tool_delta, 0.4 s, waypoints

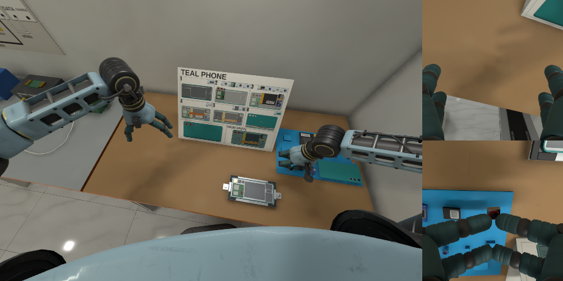R 304 610 263, -4 99 13, -99 -6 11, 3, tips 19 -8 109, 19 10 110, -19 6 108, -19 -7 108. L -206 477 320, 0 100 0, 99 0 11, 112, tips 19 66 131, 19 -66 131, -19 -66 131, -19 66 131. Base. Camera 666, 0 86 52, 100 0 0

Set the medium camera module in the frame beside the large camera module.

R559628506510509503497t500502498i500494497m500497498r500502499 L501499500500500500500 B500500500
